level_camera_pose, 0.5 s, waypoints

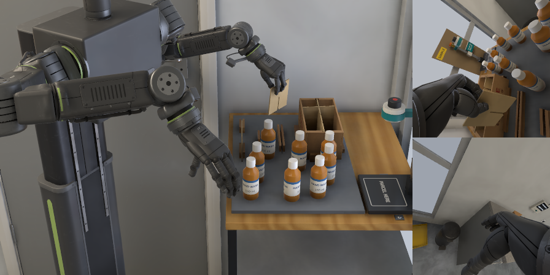R -6 666 1012, 0 100 0, 82 0 -57, 81, tips 13 -10 103, 18 89 104, 3 90 105, -11 90 102, -24 88 86. L 187 845 1773, 23 95 20, -75 5 65, 0, tips 13 -34 104, 20 -45 105, 5 -45 105, -8 -35 48, -18 -34 44. Base. Camera 1044, -2 49 87, 100 3 0
R498667503500600500582500443081t500500500i500500500m500500500r500500500l500500500 L547711693523595520425505565000t500500500i500500500m500500500r500500500l500500500 B500500500

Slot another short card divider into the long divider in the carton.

R499667503 L561709694527596507458506591000t501486495i498507497m499507496l500499499
